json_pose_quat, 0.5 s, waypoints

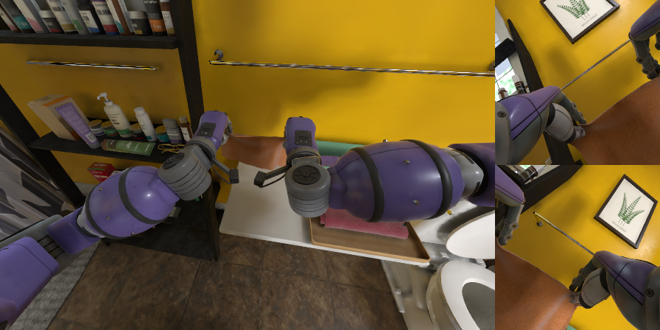R 569 -41 266, 76 1 -65, 65 0 76, 2, tips 15 35 125, 23 51 126, 6 52 124, -10 43 55. L 568 139 266, 76 0 -65, -65 0 -76, 0, tips 15 -36 125, 24 -51 126, 5 -52 124, -10 -43 56. Base. Head 9 45. Camera 174 13 534, 70 11 -70, 16 -99 0
{"right": {"position": [0.569, -0.041, 0.266], "rotation": [0.293, 0.640, 0.644, 0.299], "gripper": 0.002, "thumb": [0.015, 0.035, 0.125], "index": [0.023, 0.051, 0.126], "middle": [0.006, 0.052, 0.124], "ring": [-0.010, 0.043, 0.055]}, "left": {"position": [0.568, 0.139, 0.266], "rotation": [0.297, -0.643, 0.642, -0.295], "gripper": 0.000, "thumb": [0.015, -0.036, 0.125], "index": [0.024, -0.051, 0.126], "middle": [0.005, -0.052, 0.124], "ring": [-0.010, -0.043, 0.056]}, "base": [0.000, 0.000, 0.000], "head": [0.161, 0.779]}

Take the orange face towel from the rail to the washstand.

{"right": {"position": [0.511, -0.051, 0.099], "rotation": [0.272, 0.650, 0.654, 0.274], "gripper": 0.000, "thumb": [0.017, 0.057, 0.117], "index": [0.021, 0.041, 0.122], "middle": [0.006, 0.046, 0.121], "ring": [-0.011, 0.042, 0.056]}, "left": {"position": [0.509, 0.129, 0.099], "rotation": [0.274, -0.653, 0.651, -0.274], "thumb": [0.017, -0.056, 0.117], "index": [0.021, -0.042, 0.122], "middle": [0.005, -0.044, 0.121], "ring": [-0.010, -0.042, 0.056]}, "head": [0.163, 0.779]}
